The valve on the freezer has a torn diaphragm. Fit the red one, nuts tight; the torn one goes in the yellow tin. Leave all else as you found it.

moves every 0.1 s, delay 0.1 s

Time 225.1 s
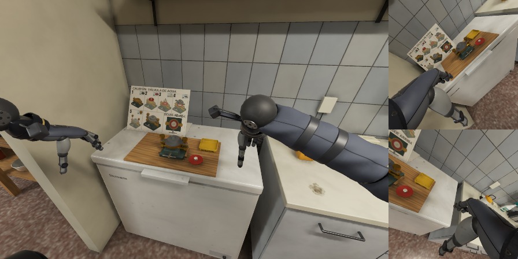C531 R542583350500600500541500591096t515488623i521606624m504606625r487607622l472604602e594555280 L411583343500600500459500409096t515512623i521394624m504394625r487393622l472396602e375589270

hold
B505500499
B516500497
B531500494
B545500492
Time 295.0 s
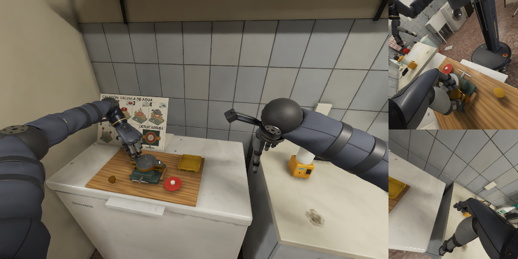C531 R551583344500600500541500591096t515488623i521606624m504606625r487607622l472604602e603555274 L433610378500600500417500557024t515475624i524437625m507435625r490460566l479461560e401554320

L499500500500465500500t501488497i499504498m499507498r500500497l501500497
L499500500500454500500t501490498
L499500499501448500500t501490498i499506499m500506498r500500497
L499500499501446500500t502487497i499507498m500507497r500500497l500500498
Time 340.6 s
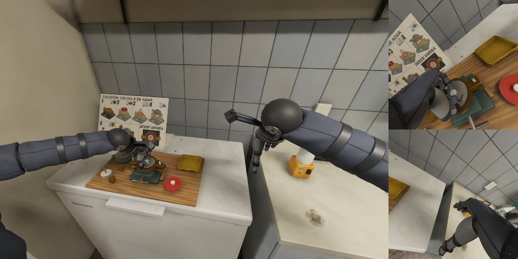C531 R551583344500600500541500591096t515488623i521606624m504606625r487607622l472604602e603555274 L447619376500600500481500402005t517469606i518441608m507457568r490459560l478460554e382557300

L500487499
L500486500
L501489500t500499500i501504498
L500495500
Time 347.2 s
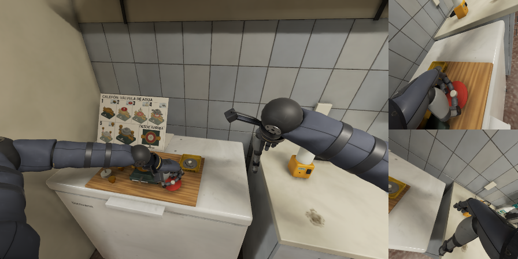C531 R551583344500600500541500591096t515488623i521606624m504606625r487607622l472604602e603555274 L478633359500600500419500441010t517474606i518442608m507457574r490460566l478462560e391556312

L499501499500501501500t500499500i500500499
Lt500496499i500502499m500500499r500500499l501499499
Lt500495498i500503498m500500497r500500497l501499497
L500499500t500496499
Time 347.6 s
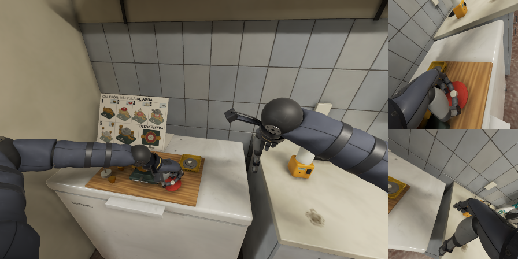C531 R551583344500600500541500591096t515488623i521606624m504606625r487607622l472604602e603555274 L478633359500600500419500441008t517472606i518443607m507457573r490460565l479461559e392556312

L500497500m500500497r500500497l501500497
L500494500i501504499m500500497r500500497l500500498
L500490500m500500497l500500498
L500488500m500500497r500500497l500500498
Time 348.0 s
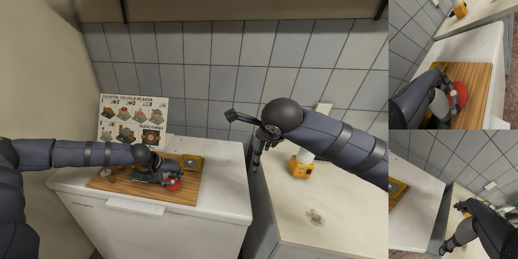C531 R551583344500600500541500591096t515488623i521606624m504606625r487607622l472604602e603555274 L478631359500600500419500441006t517471607i518442608m507456569r490460561l479461555e391555312

L500489500
L500493500m500500497r500499498l501499498
hold
hold
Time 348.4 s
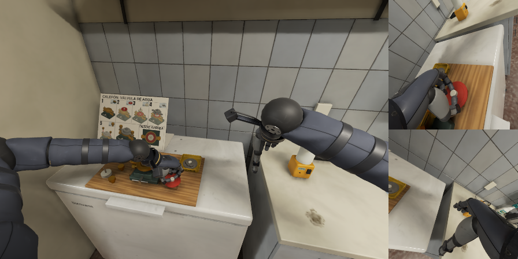C531 R551583344500600500541500591096t515488623i521606624m504606625r487607622l472604602e603555274 L478628359500600500419500441006t517470607i519443608m507456566r490460559l479460553e390555311

Li500504498m500499499r500499499l500499499
L500498500500499500500
L500491500500497500500
L499481501500494499500
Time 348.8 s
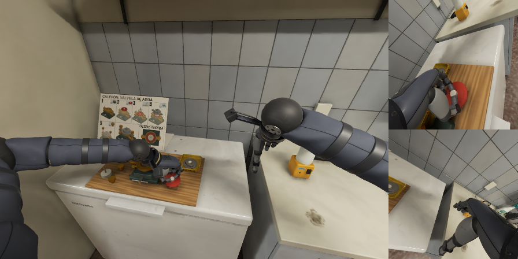C531 R551583344500600500541500591096t515488623i521606624m504606625r487607622l472604602e603555274 L478627359500600500420500440006t517470606i518443608m507456564r490459558l479459552e390555311

L494470503500489499500
L489462505500484500500
L479463511500479501500
L470471517500476501500
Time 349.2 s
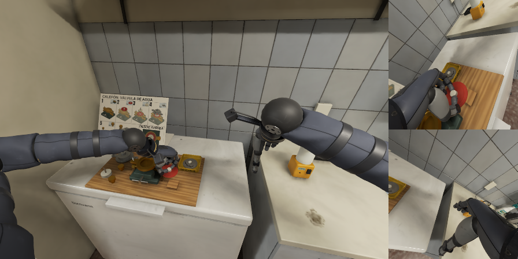C531 R551583344500600500541500591096t515488623i521606624m504606625r487607622l472604602e603555274 L475613361501600500432500426006t517470606i518443608m507456564r490459558l479459552e387554308

L461485522500473500500
L456497525500473500500
L458508524500477500500
L464514521500481500500
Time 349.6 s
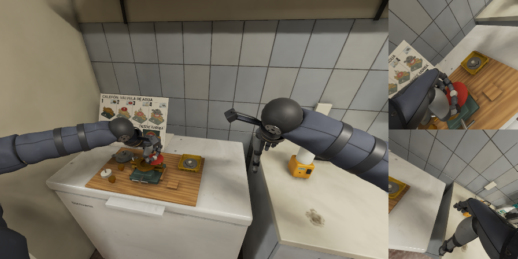C531 R551583344500600500541500591096t515488623i521606624m504606625r487607622l472604602e603555274 L458608371501600500466500406006t517470606i518443608m507456564r490459558l479459552e383555302

L475515514500487501500
L485512508500493501500
L493507504
L498502501
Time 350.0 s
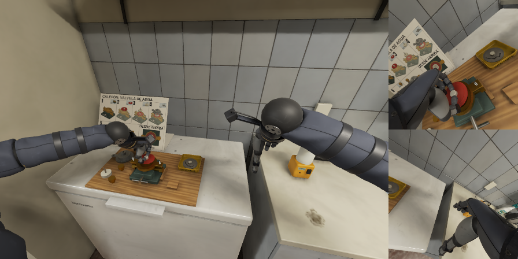C531 R551583344500600500541500591096t515488623i521606624m504606625r487607622l472604602e603555274 L448614377500600500482500402006t517470606i518443608m507456564r490459558l479459552e382556300

hold
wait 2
L501504500
L501507501
L500508501
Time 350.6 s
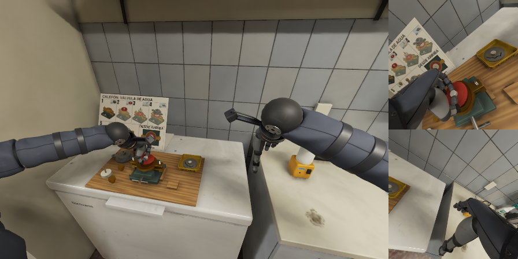C531 R551583344500600500541500591096t515488623i521606624m504606625r487607622l472604602e603555274 L448615377500600500481500402006t517470606i518443608m507456564r490459558l479459552e382557300

L500508500
L501506500
L501505500
L500504500
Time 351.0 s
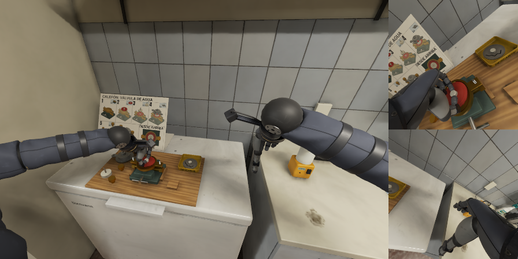C531 R551583344500600500541500591096t515488623i521606624m504606625r487607622l472604602e603555274 L448618377500600500481500402006t517470606i518443608m507456564r490459558l479459552e382557301

hold
L500501500
hold
hold
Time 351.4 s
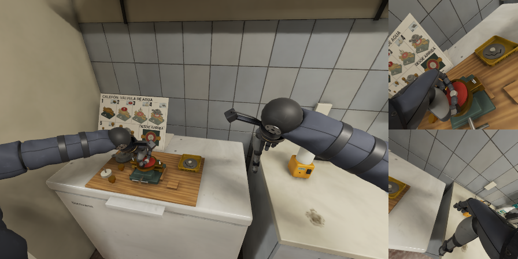C531 R551583344500600500541500591096t515488623i521606624m504606625r487607622l472604602e603555274 L448619377500600500481500402006t517470606i519443607m507456564r490459558l479459552e382557301

L500500500t500499499i500502499r500499499
L500499500i500501500r500499500
Lt500501500i500499500r500501500
L500497500t500503500i500498500r500501500
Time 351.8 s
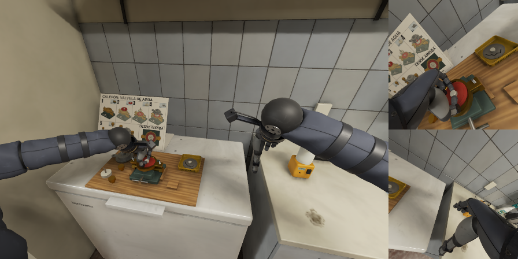C531 R551583344500600500541500591096t515488623i521606624m504606625r487607622l472604602e603555274 L448619377500600500481500402006t517470606i518443608m507456564r490458558l479459552e382557301

L500491500t500504500i500497500
L500485499t499505500i499496500
L500483499i499492500m500501504r500500503l500501503
L500484500t500499500i499493500m500501507r500501504
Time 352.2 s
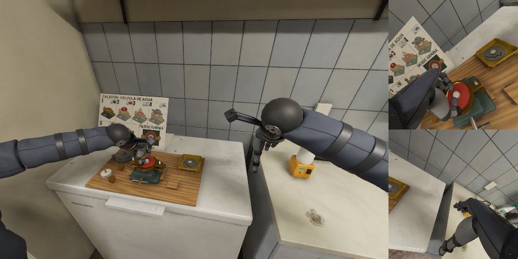C531 R551583344500600500541500591096t515488623i521606624m504606625r487607622l472604602e603555274 L448615377500600500481500402013t517475606i518439608m507456564r490459558l479459552e382557301

L500490500m500501507
Lm500500505l501502503
Li500499500m500500503r500500502l501502503
hold
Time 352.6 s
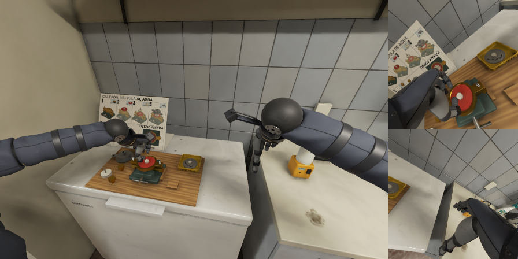C531 R551583344500600500541500591096t515488623i521606624m504606625r487607622l472604602e603555274 L448611377500600500481500402014t517474606i517433608m507457572r491460562l479461556e382556300

Lr500500502l500500501
Lt501503504i499496506m499500505l500499501
Lt501512513i500484515m499496522r500500502
Lt501526518i501471517m498475543
Lt498531512i506470509m499451544l500500501
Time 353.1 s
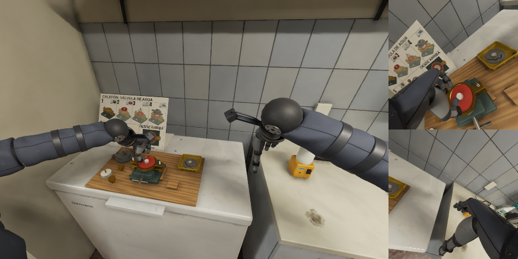C531 R551583344500600500541500591096t515488623i521606624m504606625r487607622l472604602e603555274 L448611377500600500481500402020t518477612i516427615m506457581r491460564l479461558e382556300

Lt499526504i506480501m499450529r499500501l500500501
Lt497514499i505491499m502463508
Lt498506499m502479501r500500501
Li501499500
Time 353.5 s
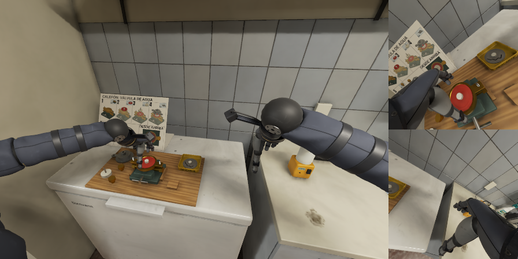C531 R551583344500600500541500591096t515488623i521606624m504606625r487607622l472604602e603555274 L448612377500600500481500402095t516510624i522395624m505405626r490460566l479461559e382556300

L499500500t500496501i501503501m501506500
L493498500t500488501i501511500m500511499
L483497499t500488501i500512501m500511500
L470498497t500488500i500511500m500510500
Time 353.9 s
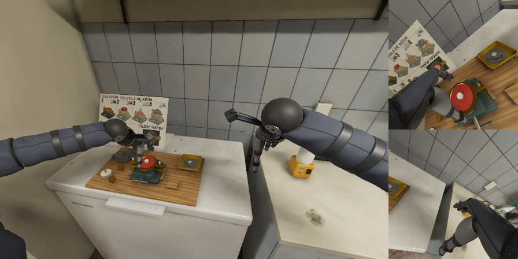C531 R551583344500600500541500591096t515488623i521606624m504606625r487607622l472604602e603555274 L447611377500600500481500402091t515507624i524400626m506403625r490460566l479461559e381557300

L460499497t500496500i500504500m500505500
L453502496t500495500i500504500m500505500
L450506496t500499500i500499500m500501500
L450509497t500495500i500501500m500502500r500500499e489512471
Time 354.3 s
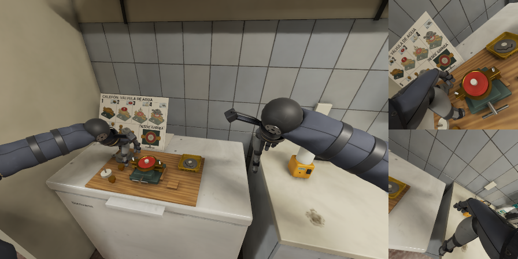C531 R551583344500600500541500591096t515488623i521606624m504606625r487607622l472604602e603555274 L431611376500600500481500402071t515496625i524410626m506411625r490460566l479461559e375560289

L451512497t500498500i500502500r499500500e492514474
L454513497t500497500i500501500m500502500e494511479
L460513497t500493500i500503500m500504500r500499498l500500498
L471512497t500501500i500501500m500500499r500499500l500500501
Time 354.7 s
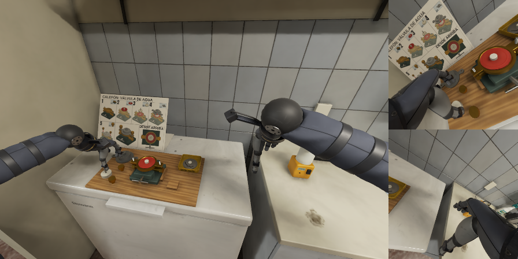C531 R551583344500600500541500591096t515488623i521606624m504606625r487607622l472604602e603556274 L410616375500600500481500402066t515493625i524412626m506413625r490460566l479461559e371566278

L482507499t500502500m500499500r500500501l500500501
L491504499
hold
hold
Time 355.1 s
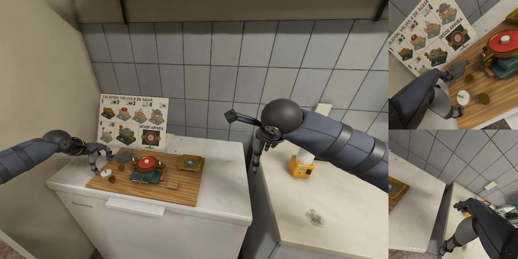C531 R551583344500600500541500591096t515488623i521606624m504606625r487607622l472604602e603556274 L400620374500600500481500402065t515493625i524413626m506413625r490460566l478461560e370567275

hold
hold
hold
L501499500
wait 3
L500509500t500496500i500504500m500505500
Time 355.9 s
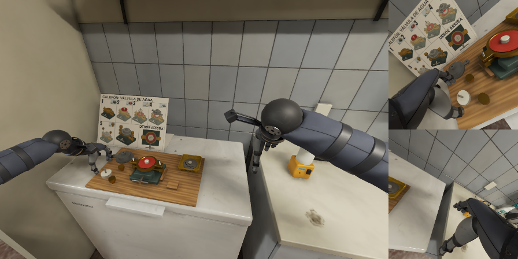C531 R551583344500600500541500591096t515488623i521606624m504606625r487607622l472604602e603556274 L400620374500600500481500402065t515493625i524413626m506413625r490460566l478461560e370567275

L500518500
L500521500t500496500i500504500m500505500
L500518500t500496500i500504500m500505500
L500515500t500496500i500505500m500505500
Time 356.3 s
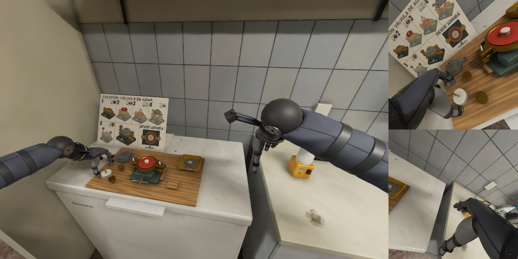C531 R551583344500600500541500591096t515488623i521606624m504606625r487607622l472604602e603556274 L400627374500600500481500402057t515489625i524417626m506418625r490460566l478461560e371566275

L500512500t500496500m500505500
L500509500t500496500i500505500m500505500
L500506500t500496500i500505500m500505500
L500503500t500496500i500506500m500505500
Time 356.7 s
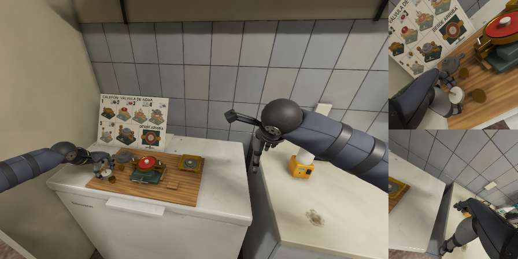C531 R551583344500600500541500591096t515488623i521606624m504606625r487607622l472604602e603556274 L400632374500600500481500402046t515485625i524423626m506425625r490460566l478461560e371565277

Lt500496500i500506500m500505500
Lt500496500i500506500m500505500
Lt500501500i500506500m500500499
Lt500497499i500502499m500502499
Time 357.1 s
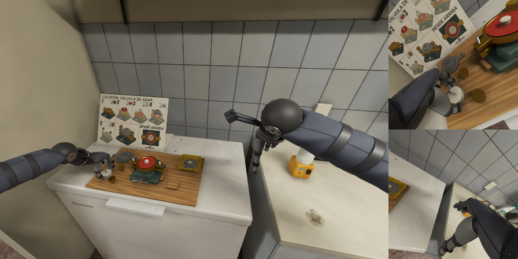C531 R551583344500600500541500591096t515488623i521606624m504606625r487607622l472604602e603556274 L400632374500600500481500402039t515483625i524429626m506428626r490460566l478461560e371565277

Lt500491499i500503499m500503499r500500498l501500498
Lt501486498i499504499m500506499r500500497l501500497
Lt501490499i499504499m500504499
L500498500t501492499r500500497l501500497
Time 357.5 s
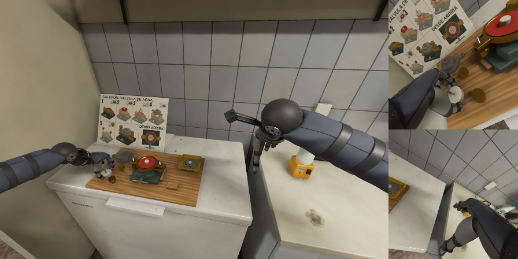C531 R551583344500600500541500591096t515488623i521606624m504606625r487607622l472604602e603556274 L400632374500600500481500402037t515481624i524429626m506428625r490460564l479461558e371565277

L500497500r500500497
L500494500l501500498
L500491500r500500497l500500498
L500488500
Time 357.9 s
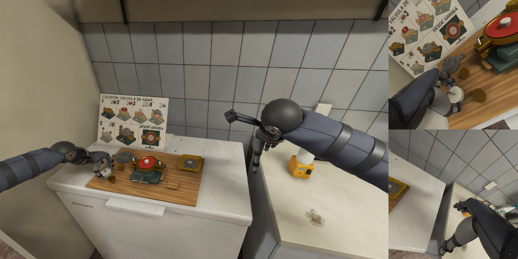C531 R551583344500600500541500591096t515488623i521606624m504606625r487607622l472604602e603556274 L400631374500600500482500402038t516482625i524429625m506429625r490460561l479461555e371565276

L500488500t500492499r500499497l500500498e499504495
L500492500
hold
Lr500499499l500499499
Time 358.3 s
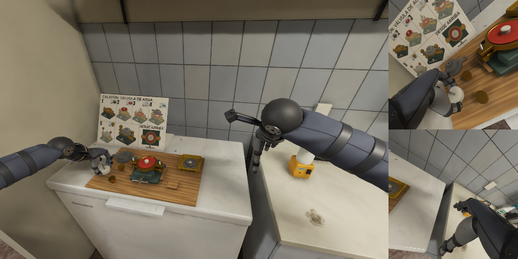C531 R551583344500600500541500591096t515488623i521606624m504606625r487607622l472604602e603556274 L400626374500600500481500402038t515482625i524429625m506429625r490460558l479461553e371566275

hold
L501499499
L505494500r500499499l500499499
L510488500
L518480501
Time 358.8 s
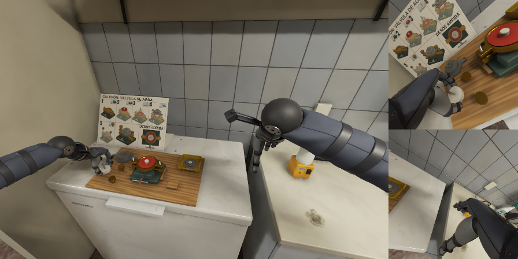C531 R551583344500600500541500591096t515488623i521606624m504606625r487607622l472604602e603556274 L402625374500600500482500402038t515482625i524429625m506429625r490458557l478459552e371566276

L526474501
L534471501
L539472501
L543475502
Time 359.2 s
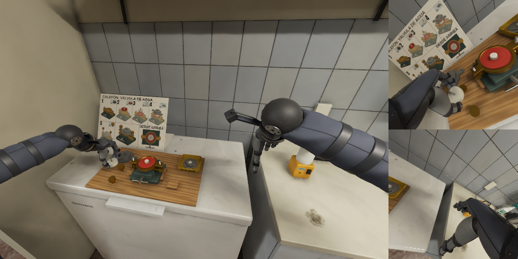C531 R551583344500600500541500591096t515488623i521606624m504606625r487607622l472604602e603556274 L414614375500600500482500402038t515482625i524429625m506429625r490458557l478459551e371565279

L545480502
L547487502
L547494502
L543501502
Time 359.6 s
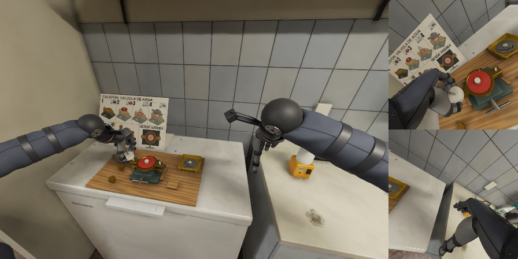C531 R551583344500600500541500591096t515488623i521606624m504606625r487607622l472604602e603556274 L433606376500600500482500402038t515482625i524429625m506429625r490458557l478459551e375560289

L537507501
L527510501
L517508500
L508504500
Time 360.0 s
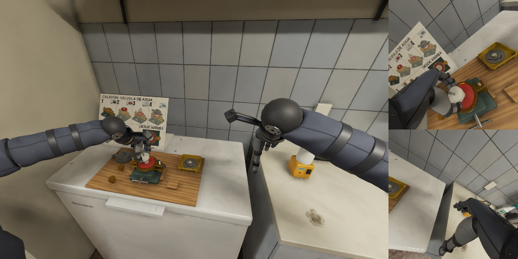C531 R551583344500600500541500591096t515488623i521606624m504606625r487607622l472604602e603555274 L447609376500600500482500402038t515482625i524429625m506429625r490458557l478459551e381557299

hold
hold
hold
hold
L499504500501500500500
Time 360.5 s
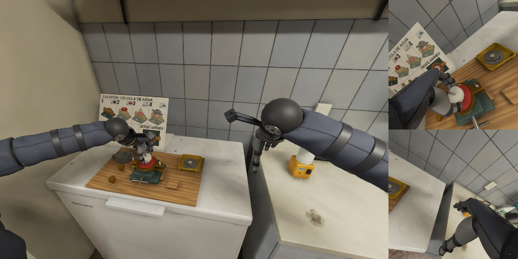C531 R551583344500600500541500591096t515488623i521606624m504606625r487607622l472604602e603556274 L449610376500600500481500402038t515482625i524429625m506429625r490458557l478459551e382557300

L499507500
L499508500
L499507500500501500500e500498499
L500507500e500498500
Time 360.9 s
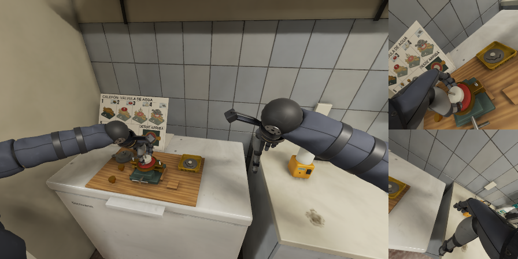C531 R551583344500600500541500591096t515488623i521606624m504606625r487607622l472604602e603556274 L448613376500600501481501402038t515482625i524429625m506429625r490458557l478459551e381557300

L500505500e502498500
L500504499
L500502500
hold
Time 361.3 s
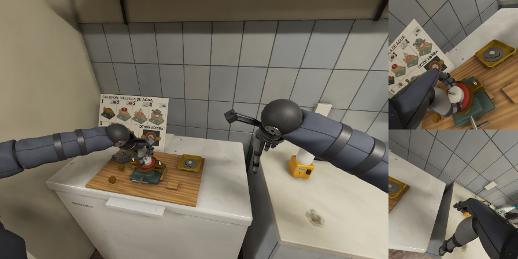C531 R551584344500600500541500591096t515488623i521606624m504606625r487607622l472604602e603556274 L448615376500600501481501402038t515482625i524429625m506429625r490458557l478459551e381556300

Lt501490498m500506498r499499499
Lt501489498l500499500
Lt501488498i500505499m500507498
Lt501491499i500504500m500505499
L500500500t500497500i500501500m500502500l500501500
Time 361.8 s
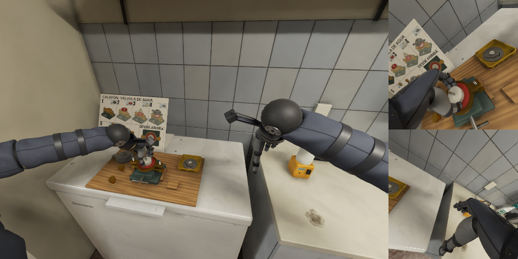C531 R551583344500600500541500591096t515488623i521606624m504606625r487607622l472604602e603556274 L448615376500600501481501402037t515481624i524429625m506429625r490457556l478458551e382557300

Lt500501500i500499500m500499500
L500499500t500502500i499498500m500498500
L500498499t500503500i500496500m500497500
L500491499t500504500i500495500m500496500
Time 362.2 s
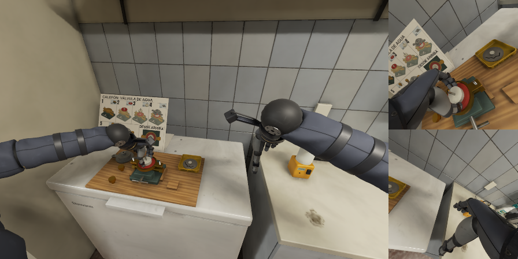C531 R551584344500600500541500591096t515488623i521606624m504606625r487607622l472604602e603556274 L448615376500600500481500402040t515483624i524428626m506427625r489457556l477459551e382556300

L499484500t500511500i500487500m500487500r501502504l501501504
L495483504t500518500i500480500m500480500r500501504l501501503
L487485509i500482500m500482500r500502507l501501506
L476491517
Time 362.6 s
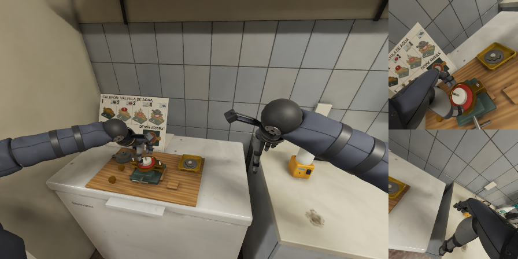C531 R551583344500600500541500591096t515488623i521606624m504606625r487607622l472604602e603556274 L447610377500600501481501402064t515494625i524414626m507415626r490459559l478460554e381556300

L466497525r500501505l501501504
L460504528500499500500r500500502l500500502
L457508529m500499500r500500502
L458512530l500500501
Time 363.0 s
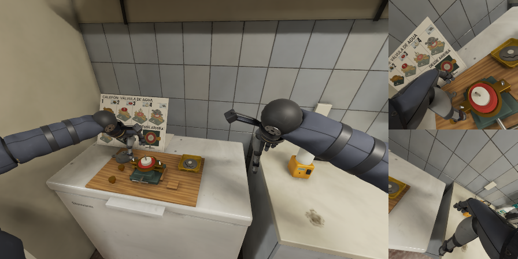C531 R551583344500600500541500591096t515488623i521606624m504606625r487607622l472604602e603556274 L434608386500600500481500402084t515503624i524404626m507404626r490460565l479461559e380557298

L460516529
L464519526
L468521522
L478518515
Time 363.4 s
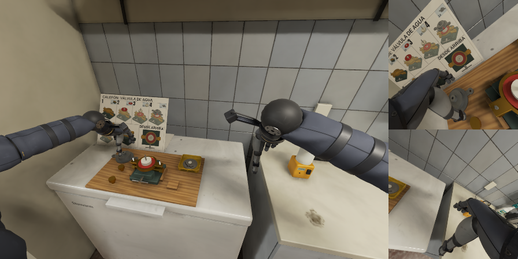C531 R551583344500600500541500591096t515488623i521606624m504606625r487607622l472604602e603556274 L415616400500600500481500402084t515503624i524404626m507404626r490460566l478461560e383557302

Re500500499 L487513509e505498506
L494506504
L498501501
hold
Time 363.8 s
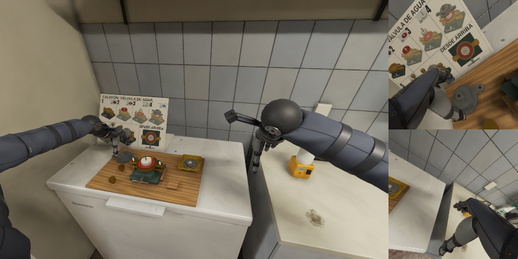C531 R551584344500600500541500591096t515488623i521606624m504606625r487607622l472604602e603556273 L410621404500600500481501402084t515503624i524404626m507404626r490460566l478461560e384557304

L500500499500499500500
hold
hold
L501507500t500496500i500503500m500504500
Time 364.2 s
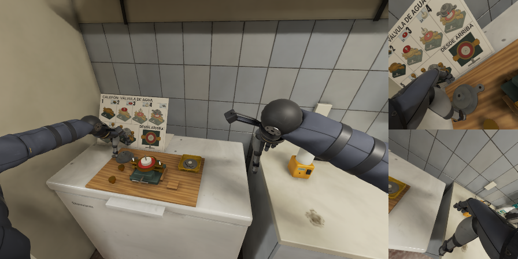C531 R551584344500600500541500591096t515488623i521606624m504606625r487607622l472604602e603556274 L410621403500600501482501402084t515503624i524404626m507404626r490460566l478461560e384557304

L501514500t500495500i500504500
L500516499m500505500
L500514499t500496500i500504500m500505500
L500512500t500496500i500504500m500505500
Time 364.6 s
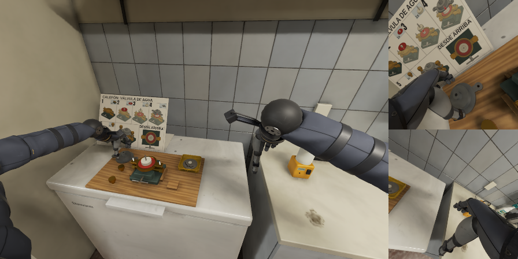C531 R551584344500600500541500591096t515488623i521606624m504606625r487607622l472604602e603556274 L410626403500600500482500402076t515498624i524407626m507408626r490460566l478461560e385558305

L501510500t500496500i500504500m500505500
L501507500t500496500i500504500m500505500
L500504500t500496500i500504500m500505500
L500502499t500496500i500504500m500505500
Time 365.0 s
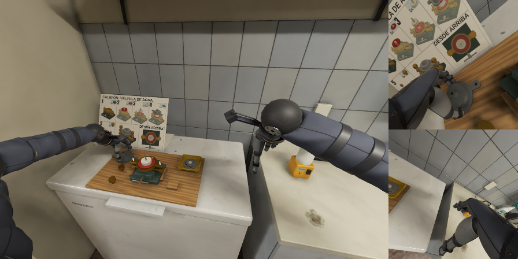C531 R551584344500600500541500591096t515488623i521606624m504606625r487607622l472604602e603556274 L410630403500600501482501402066t515494624i524412626m506414626r490460566l478461560e386558306

Lt500496500i500504500m500505500
L500500500t500501500i500504500m500505500
Li500504500m500501500
Li500505500
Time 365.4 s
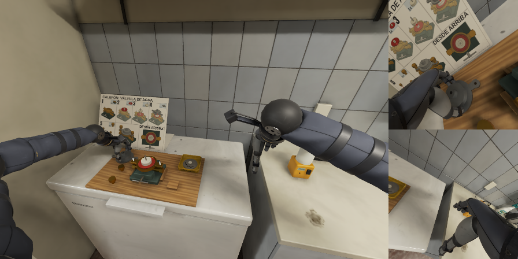C531 R551584344500600500541500591096t515488623i521606624m504606625r487607622l472604602e603556274 L410631403500600501482501402059t515492624i524417626m506418626r490460566l478461560e386559306

Li500505500
Lt500497500i500501500m500502500
Lt500491500i500503500m500505499r500500499l501500499
Lt501484499i499506499m500507498r500500497l501500497
Lt501483499i499508499m500508498
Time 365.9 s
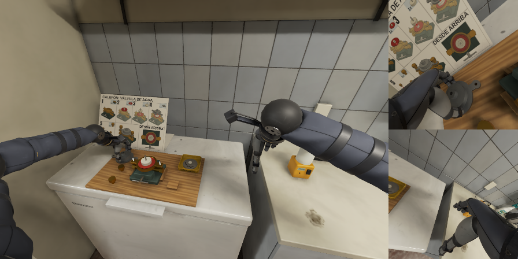C531 R551584344500600500541500591096t515488623i521606624m504606625r487607622l472604602e603556274 L410631403500600501482501402057t515493624i524420626m506420626r490460566l478461560e386559306

L500498500t501482498i499509498m500509498r500500497
L500496500i499509499r500500497l501499497
L500493500
L500490499r500500497
